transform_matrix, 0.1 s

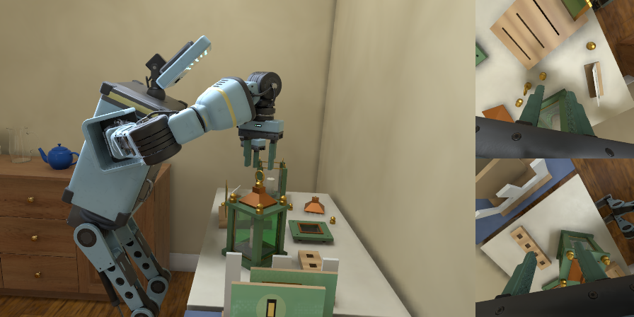R 476 -399 389, 0 0 -100, -93 36 -1, 56. L 469 207 230, 0 0 -100, -70 72 0, 32. Base. Camera 439 -1313 622, -2 97 -24, 100 4 5
right matrix: -0.361 -0.933 0.004 0.476 -0.933 0.361 -0.004 -0.399 0.002 -0.005 -1.000 0.389; gripper: 0.056
left matrix: -0.717 -0.697 0.004 0.469 -0.697 0.717 0.003 0.207 -0.005 -0.001 -1.000 0.230; gripper: 0.032
base: 0.000 0.000 0.000

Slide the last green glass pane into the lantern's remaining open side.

right matrix: -0.360 -0.933 0.005 0.476 -0.933 0.360 -0.004 -0.399 0.002 -0.006 -1.000 0.389
left matrix: -0.481 -0.877 0.003 0.437 -0.877 0.481 0.004 0.161 -0.005 -0.001 -1.000 0.221
